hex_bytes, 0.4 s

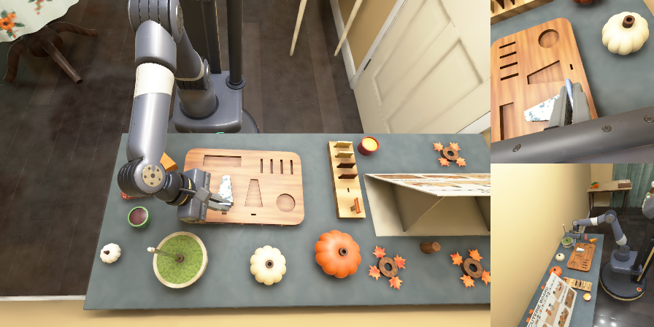R -39 617 164, 65 76 -3, -4 -1 -100, 5. Base. Camera 734, 2 91 41, 100 -2 0

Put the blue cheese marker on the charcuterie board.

7AE8018458287FE7ECF54800800800
